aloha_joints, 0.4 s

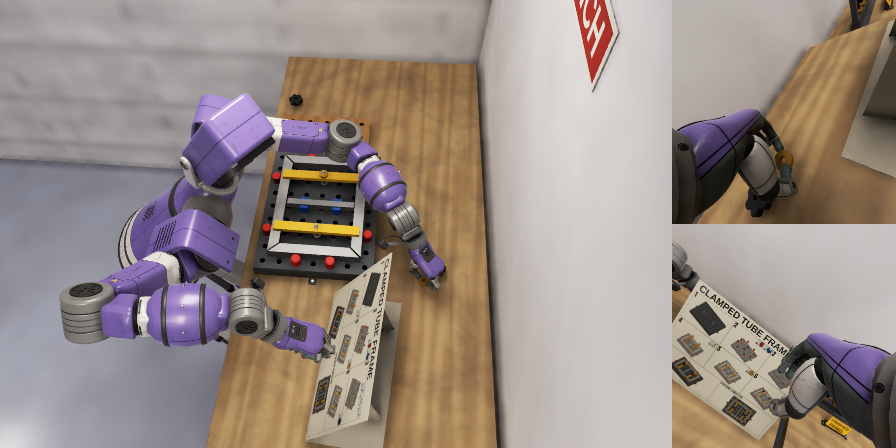R joints 68 134 -30 130 117 -47 16, 350 -380 326, 0 0 -100, 100 0 0, 40, tips 15 19 124, 24 75 126, 7 75 126, -10 41 66. L joints 103 18 -88 74 62 -48 23, 618 -39 53, 1 0 -100, -77 63 -1, 12, tips 18 -27 107, 18 -64 108, 6 -45 65, -10 -42 57. Torso joints 406. Base. Camera 486 -875 1529, -7 56 -82, 100 9 -2
[1.789, 0.316, -1.530, 1.297, 1.081, -0.846, 0.407, 0.13, 0.018, -0.027, 0.107, 0.018, -0.064, 0.108, 0.006, -0.045, 0.065, -0.010, -0.042, 0.057, 1.184, 2.331, -0.524, 2.262, 2.038, -0.817, 0.274, 0.42, 0.015, 0.019, 0.124, 0.024, 0.075, 0.126, 0.007, 0.075, 0.126, -0.010, 0.041, 0.066, 0.406, 0.000, 0.000, 0.000]

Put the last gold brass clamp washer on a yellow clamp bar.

[1.839, 0.606, -1.524, 1.709, 1.379, -0.869, -0.006, 0.00, 0.018, -0.029, 0.105, 0.018, -0.060, 0.106, 0.006, -0.045, 0.065, -0.010, -0.041, 0.058, 1.184, 2.332, -0.523, 2.263, 2.038, -0.818, 0.274, 0.42, 0.015, 0.019, 0.124, 0.024, 0.075, 0.126, 0.007, 0.075, 0.125, -0.010, 0.041, 0.065, 0.406, 0.000, 0.000, 0.000]
